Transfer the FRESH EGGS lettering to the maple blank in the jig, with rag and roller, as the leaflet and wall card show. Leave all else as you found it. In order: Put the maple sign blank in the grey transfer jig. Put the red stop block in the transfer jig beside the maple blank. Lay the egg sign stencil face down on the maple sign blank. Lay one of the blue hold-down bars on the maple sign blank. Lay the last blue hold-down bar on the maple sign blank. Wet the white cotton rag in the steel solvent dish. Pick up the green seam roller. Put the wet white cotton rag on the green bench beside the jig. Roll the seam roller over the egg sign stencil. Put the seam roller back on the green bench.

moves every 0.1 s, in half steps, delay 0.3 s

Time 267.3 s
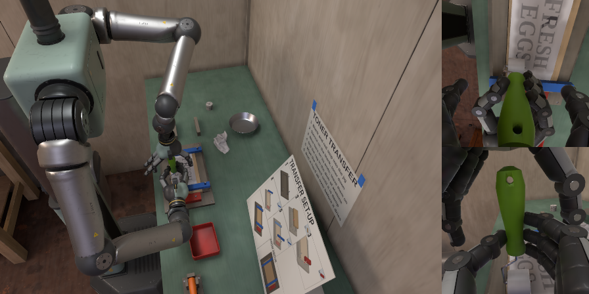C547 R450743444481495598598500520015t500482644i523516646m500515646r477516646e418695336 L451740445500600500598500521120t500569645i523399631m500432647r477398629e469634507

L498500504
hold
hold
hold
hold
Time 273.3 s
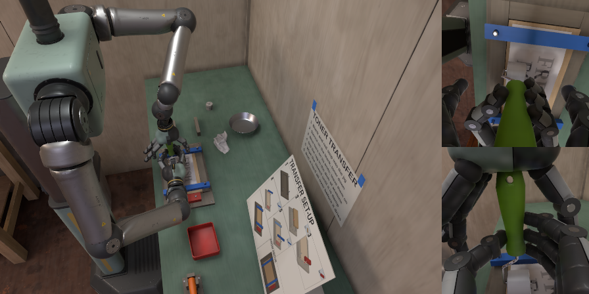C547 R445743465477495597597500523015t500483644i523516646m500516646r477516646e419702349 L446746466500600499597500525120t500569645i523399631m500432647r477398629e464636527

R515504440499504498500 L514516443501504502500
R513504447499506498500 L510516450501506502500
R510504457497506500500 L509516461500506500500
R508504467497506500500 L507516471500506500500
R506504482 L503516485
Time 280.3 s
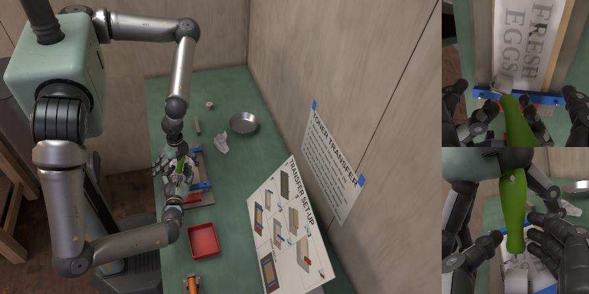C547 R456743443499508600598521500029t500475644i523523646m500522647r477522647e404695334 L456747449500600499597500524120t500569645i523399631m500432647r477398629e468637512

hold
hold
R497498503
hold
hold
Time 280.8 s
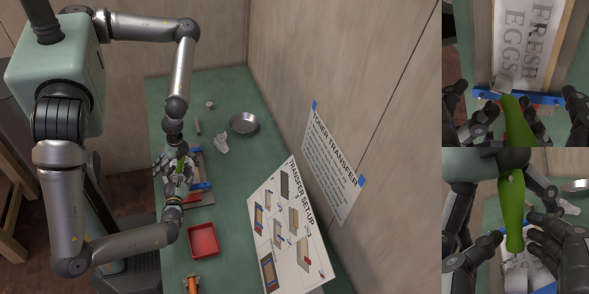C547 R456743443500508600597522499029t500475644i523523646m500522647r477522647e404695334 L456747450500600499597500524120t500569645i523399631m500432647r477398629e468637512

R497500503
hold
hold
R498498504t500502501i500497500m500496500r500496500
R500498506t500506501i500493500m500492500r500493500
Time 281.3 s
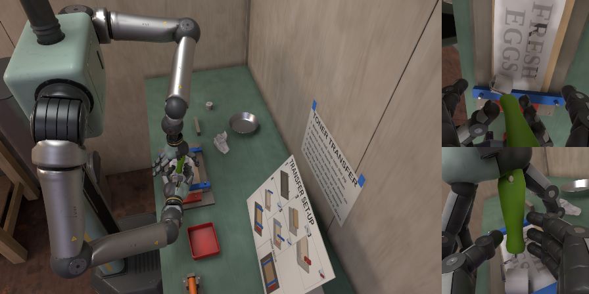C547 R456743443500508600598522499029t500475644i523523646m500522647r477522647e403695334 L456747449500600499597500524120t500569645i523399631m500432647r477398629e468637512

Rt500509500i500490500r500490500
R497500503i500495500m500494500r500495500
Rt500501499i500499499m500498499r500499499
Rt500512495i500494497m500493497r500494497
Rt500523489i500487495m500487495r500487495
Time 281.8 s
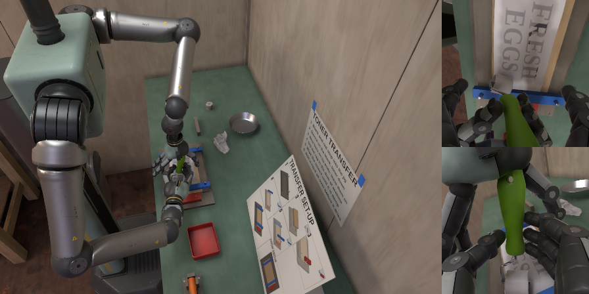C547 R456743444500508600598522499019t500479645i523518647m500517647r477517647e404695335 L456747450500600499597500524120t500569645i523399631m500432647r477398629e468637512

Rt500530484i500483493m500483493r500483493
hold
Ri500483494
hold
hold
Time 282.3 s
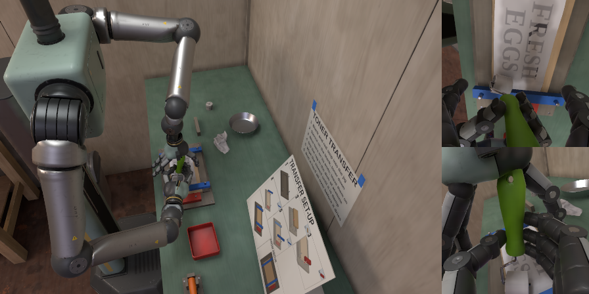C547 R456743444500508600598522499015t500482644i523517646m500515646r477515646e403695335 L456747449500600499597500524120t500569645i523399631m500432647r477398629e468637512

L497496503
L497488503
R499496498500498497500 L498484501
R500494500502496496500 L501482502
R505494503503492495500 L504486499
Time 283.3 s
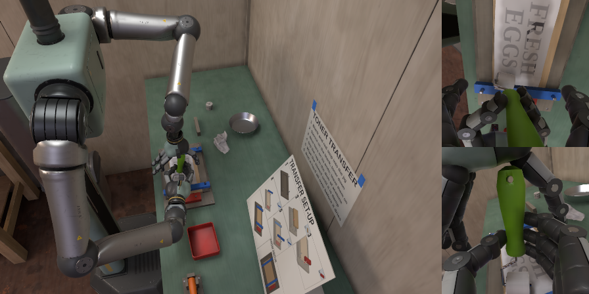C547 R457742444494505600598519505014t500483644i523516646m500515646r477515646e408695335 L457743449500600500597500524120t500569645i523399631m500432647r477398629e468635512

R508500506512480487500 L507500496500502500500
R507500505511484491500 L506502498
R504500502506490495500 L502506499
R501502502502494496500 L497508500
R497504503 L496508501
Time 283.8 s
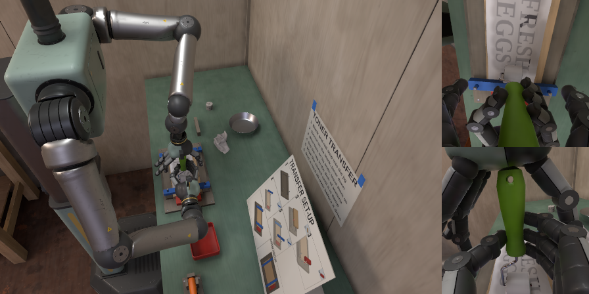C547 R460742446475493597597505525014t500483644i523516646m500515646r477515646e429696342 L460743447500600500598500522120t500569645i523399631m500432647r477398629e469634511

R498502504 L497508503
R497502503 L497510503
L498510501
R498500501500500500500 L498510501
hold
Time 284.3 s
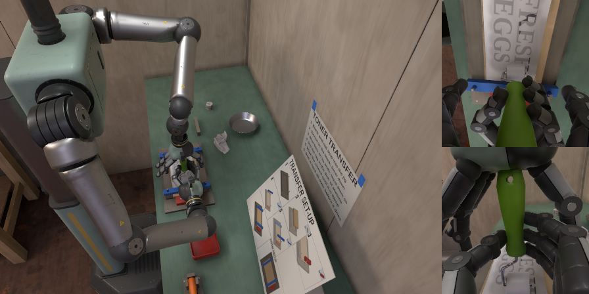C547 R461743446470491595595501530014t500483644i523516646m500515646r477515646e436695345 L461746447500600500598500522120t500569645i523399631m500432647r477398629e468636510

Rt500527486i500483493m500483493 L498510504
hold
hold
R496500520 L494514518
R493502538 L490518535
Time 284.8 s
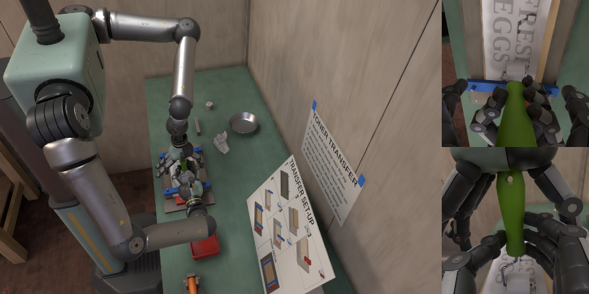C547 R461743445470491595595501530014t500483644i523516646m500515646r477515646e437695345 L461746447500600499598500522120t500569645i523399631m500432647r477398629e468636510

R489502554 L487518553
R488502566 L486518564e491500545
R486502573 L486518573e489494552
R486502575 L484518574
R487502571 L483518570503500500500
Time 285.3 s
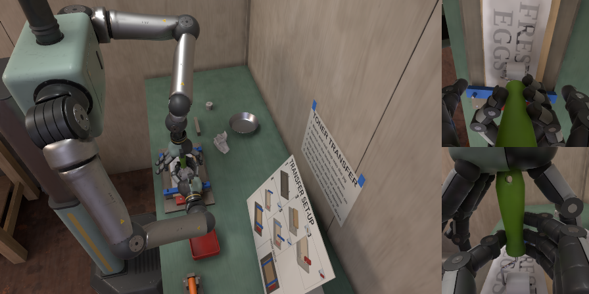C547 R459743451470491595595501531014t500483644i523516646m500514646r477515646e436697349 L459746453500600499598500521120t500569645i523399631m500432647r477398629e467636516

R488502566 L485518565
R490500556 L486518557
R492500543 L488518542
R500500513t500521490i500486495 L495516512
R502498480t500514493i500496499m500489496r500496499 L503502482
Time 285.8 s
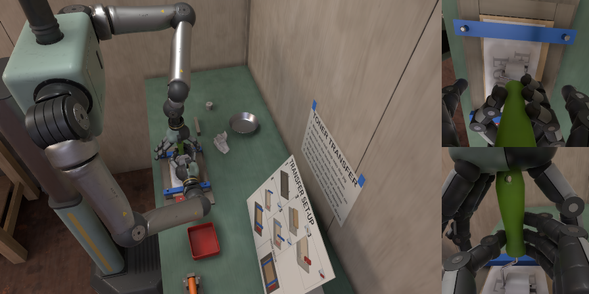C547 R455743470469491595595501531013t500483644i523516646m500514646r477514646e434702359 L456746471501600499598499521120t500569645i523399631m500432647r477398629e463632532

R503498458t500510495i500500501m500489497r500499501 L503496458
R505498448t500505498i500503503m500491498r500502503 L505496448
R509498440t500500501i500505504m500494499r500505504 L509498443
R510500438t500495503i500507504m500497500r500507504 L512500440e519504445
R512500440t500490505i500508504m500501501r500510504 L512500437e516506439
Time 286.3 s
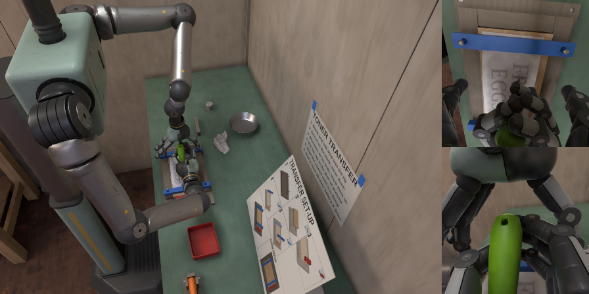C547 R456744471470491595595501531000t500498639i523500640m500510645r477499640e434702359 L456748472500600500598500521120t500569645i523399631m500432647r477398629e463634532

R512498443t500492504 L512498440e513504447
R508498454 L508498454
R497498503t500497501i500502500 L497500503
Rt500498501m500501500
hold
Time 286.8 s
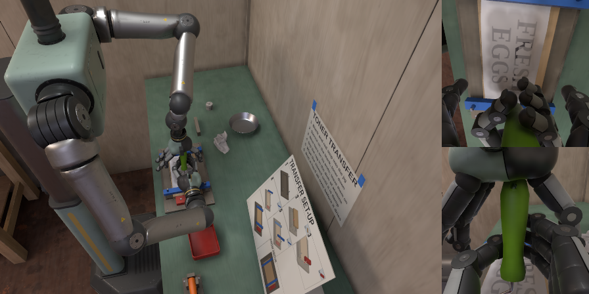C547 R459743454470491595595501530002t500490644i523510647m500510646r477509646e435698350 L459748455500600500598500521120t500569645i523399631m500432647r477398629e467636517

Rt500500501
Rt500501500
L497500500
hold
R497500503
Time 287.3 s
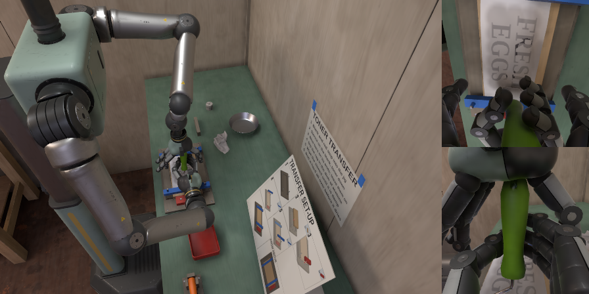C547 R459743455470491595595501530007t500486645i523511647m500511646r477511647e435698350 L459748455501600500598499521120t500569645i523399631m500432647r477398629e467636517

hold
L497504503
L497506503
L498506501
hold
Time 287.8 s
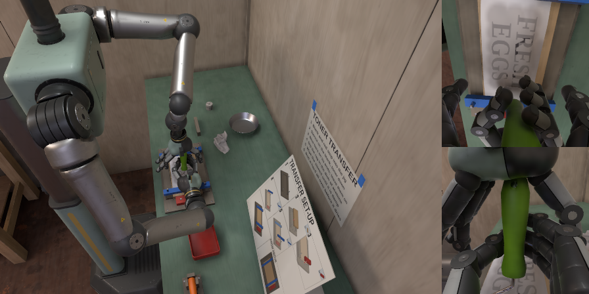C547 R459743455470491595595501530006t500487645i523511647m500511646r477511647e435698350 L459748455501600500598499521120t500569645i523399631m500432647r477398629e467636517

hold
Rt500498499i500501500m500502500r500502500
Rt500495499i500505500m500505500r500505500
Rt500491500i500508500m500509500r500508500
Rt500489500i500510500m500511500r500511500
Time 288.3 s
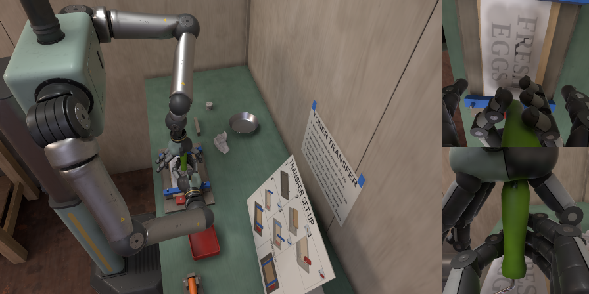C547 R459743455470491595595501530006t500487645i523511647m500511646r477511647e435698350 L459748455501600499598499521120t500569645i523399631m500432647r477398629e467636517

Rt500488500i500511500m500511500r500511500
Rt500492500r500508500
hold
hold
Ri500502500
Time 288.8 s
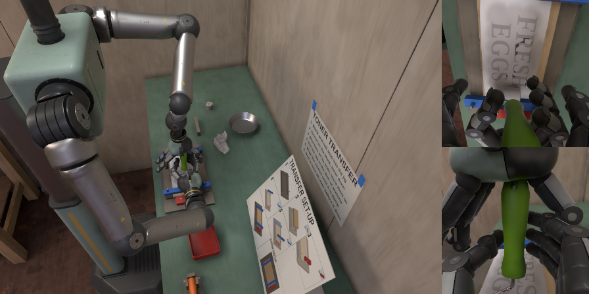C547 R459743455470491595595501530031t500475645i523523647m500524646r477523647e435698350 L459748455501600499598499521120t500569645i523399631m500432647r477398629e467636517

R500498500497502500500i500502500
R499498498494502500500i500503500
R497498497490502498500
R499496496486504496500
R499496496480506496500 Lt500501499
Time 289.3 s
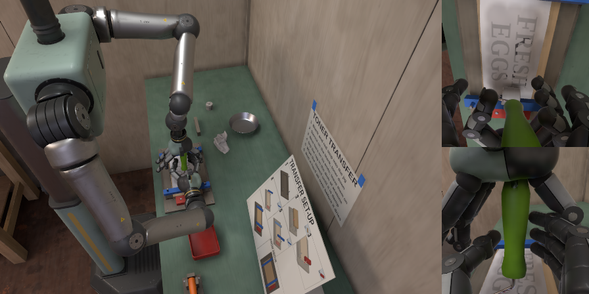C547 R459743455470492595595501530036t500472645i523525646m500526646r477526647e434698350 L459748455501600499598499521120t500569645i523399631m500432647r477398629e467636517

R500496494479508497500
R501496492478508495500i500501501
R501496489476508497500
R502498487478506495500i500499500
R501500486480506496500 Lt500499501
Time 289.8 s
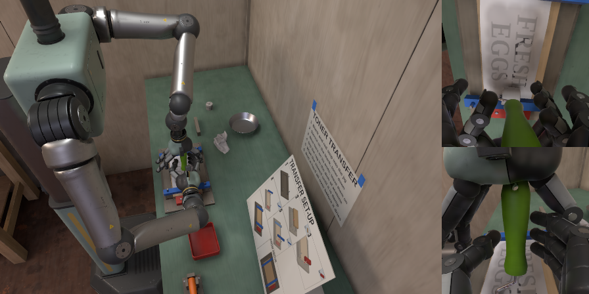C547 R459743454474506596597502526036t500472645i523527646m500526646r477526647e427697343 L459748455501600499598499521121t500570645i523399631m500432647r477398629e467636517

R501500486483506496500
R500500487487504498500
R501500492492502499500
hold
R499498498
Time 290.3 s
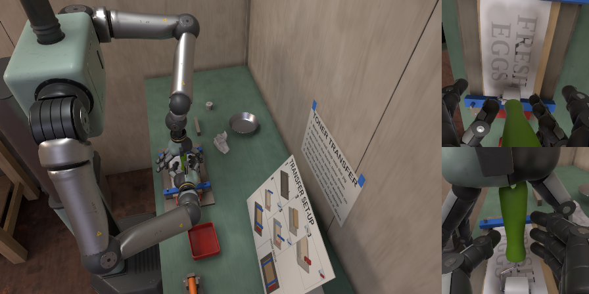C547 R460743450481526595598503519036t500472645i523527647m500526646r477526647e422694336 L459748455501600499598499521121t500570645i523399631m500432647r477398629e467636517

hold
hold
Rt500501500r500499500
R497500503t500504500i500496500m500497500r500496500
Rt500507500i500493500m500493500r500493500
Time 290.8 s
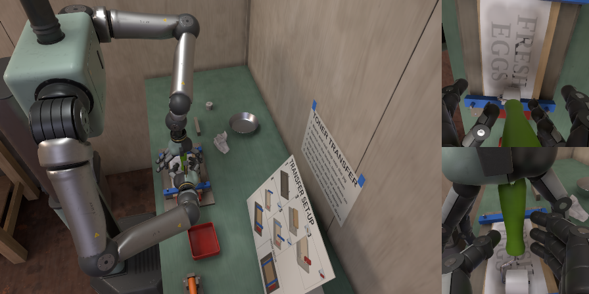C547 R460743449482530594598503518036t500472645i523527647m500526646r477526647e421694335 L459748455501600499598499521120t500569645i523399631m500432647r477398629e467636517

R497500503t500510500i500490500m500490500r500490500
R497500503t500512500i500489500m500489500r500489500
R497500503t500503499i500498500m500499500r500498500
Rt500511495i500494497m500496498r500495497
Rt500522489i500488495m500490496r500489495
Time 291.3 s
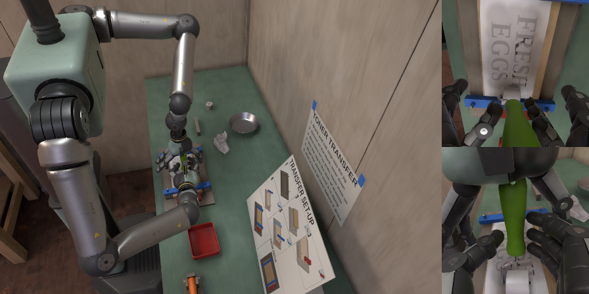C547 R460744449482530594598503518025t500478645i523521647m500520646r477520647e421694335 L459748455501600499598499521120t500569645i523399631m500432647r477398629e467636517

Rt500528485i500484494m500485494r500485494
Rt500526486i500484494
R500498500499500498500t500527486i500483494m500485495r500484494
Rm500485494
hold
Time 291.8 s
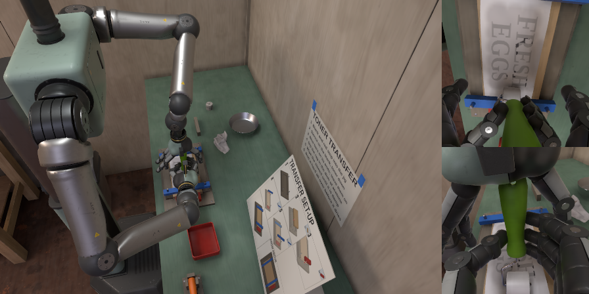C547 R460744450482530594598503518014t500484644i523518646m500516646r477516646e421694335 L459748455501600499598499521120t500569645i523399631m500432647r477398629e467636517

hold
L497482503
L495458510
L490444540
L481444577
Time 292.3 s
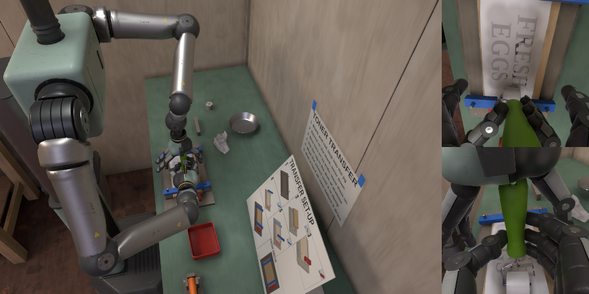C547 R460744450482530594598503518014t500484644i523518646m500516646r477516646e421694335 L459748455501600499598499521120t500569645i523399631m500432647r477398629e467636517

R496500501 L479450602500500497500e471450601
R495498504 L482456615500500494500e458450607
R497486508 L492462617502500490500e446456606
R496470514 L504462618504500483500e433456607
R495458512502494490500 L515464616506500476500e419472609
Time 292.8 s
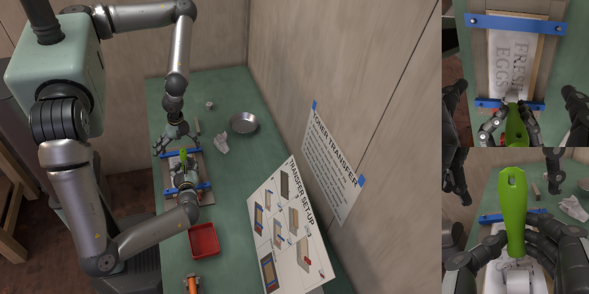C547 R460744449482530594598503518014t500484644i523517646m500516646r477516646e421694335 L456735469502600500598499522120t500569645i523399631m500432647r477398629e464625532

R495454507504488480500 L522466615507500471500e403500612
R498464504507480468500 L527468614508500469500
R498476504509472458500 L529470614510500468500
R500482503511468454500 L531470613508500467500
R501484502511470454500 L527470606507498468500
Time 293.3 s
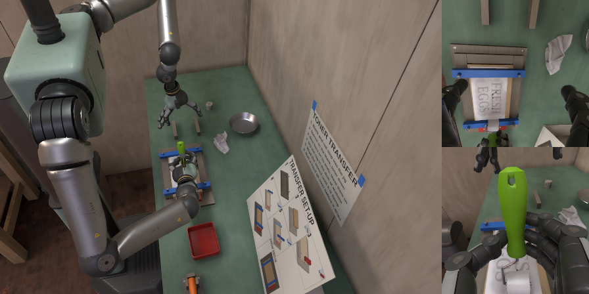C547 R459736452480530593597496522014t500484644i523517646m500516646r477516646e422693334 L459725501519598503596480521120t500569645i523399631m500432647r477398629e442617563

R498484501511470454500 L519474584506498474500
R498482501511470454500 L512482561506500482500
R503484500511470454500 L508490530e442520513
R509488498510470457500 L504496507502500496500e480512504
R512494495510468457500
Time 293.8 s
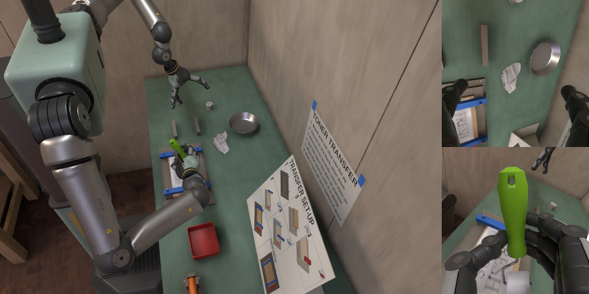C547 R459731453468532589578455544014t500484644i523517646m500516646r477516646e433690334 L467717529545589509587454520120t500569645i523399631m500432647r477398629e403620584

R513496497511468454500
R511496498512468456500
R512496495511468454500
R512496495511468454500
R512496495509466458500
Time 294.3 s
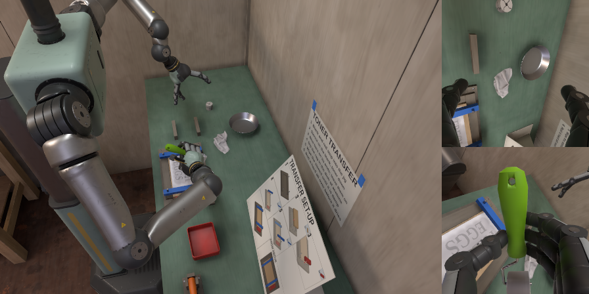C547 R462729452457540581532423555014t500484644i523517646m500516646r477516646e447685338 L468716533549587511585450519120t500569645i523399631m500432647r477398629e395623585

R513496497509466458500
R516496497510466457500
R513496497510464457500e547466512
R513496497509466461500e546464511
R507498496505480478500e525480508
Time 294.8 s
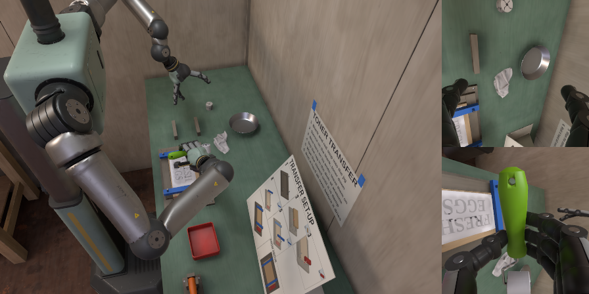C547 R465728451452549572486414549014t500484644i523517646m500516646r477516646e456681341 L468716533549587511585450519120t500569645i523399631m500432647r477398629e395623585

R500498497
hold
hold
R499498498502500499500
hold
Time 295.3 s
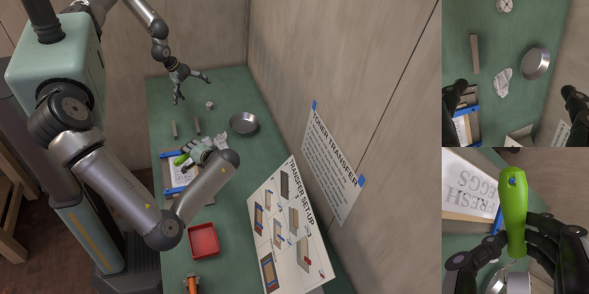C547 R468728451450558565454419537014t500484644i523517646m500516646r477516646e464675343 L468716533549587511585450519120t500569645i523399631m500432647r477398629e395623585

L499498496
hold
hold
hold
R503498497504486483500
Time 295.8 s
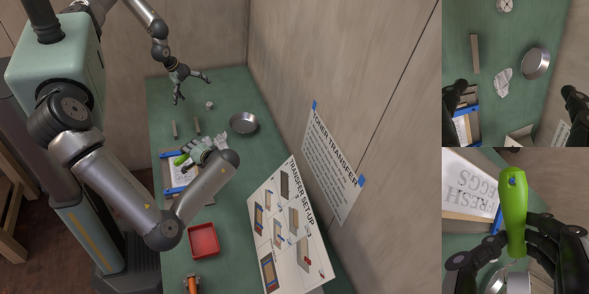C547 R468728451450557565454419536014t500484644i523517646m500516646r477516646e464675343 L468716533549587511585450519120t500569645i523399631m500432647r477398629e395623585

R509496498507470465500t500525487
R513496497509462458500e540462513
R512496495507462459500e542458512
R513494497507462462500e541456515
R511496498507460462500e540458519
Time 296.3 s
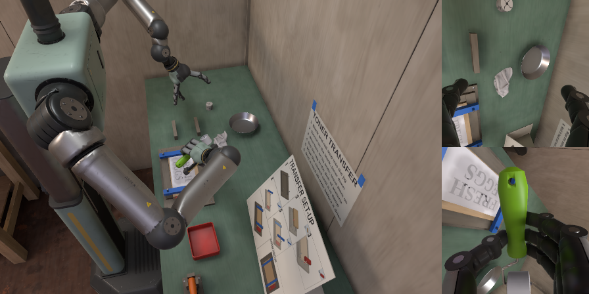C547 R469728450451562562440425528014t500484644i523517646m500516646r477516646e466674344 L468716533549587511585450519120t500569645i523399631m500432647r477398629e396623585

R513496497506458461500
R510496494504460462500
R510496497504460462500
R510496497504460462500e528460518
R512496495503458463500e531454521
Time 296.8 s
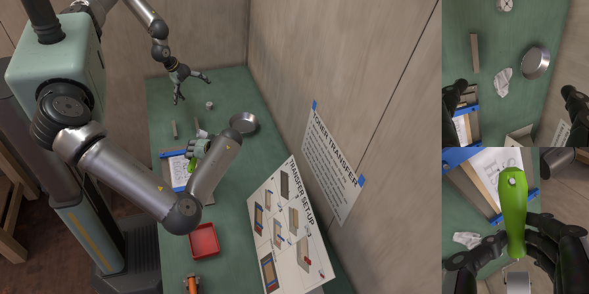C547 R474728449455575549413451495014t500484644i523517646m500515645r477516646e476663348 L468716533549587511585450519120t500569645i523399631m500432647r477398629e395623585

R512496495500458466500
R511496498497456466500e526464530
R511496498497456466500e528454529
R510496497497456466500e523460527
R509496495497456466500
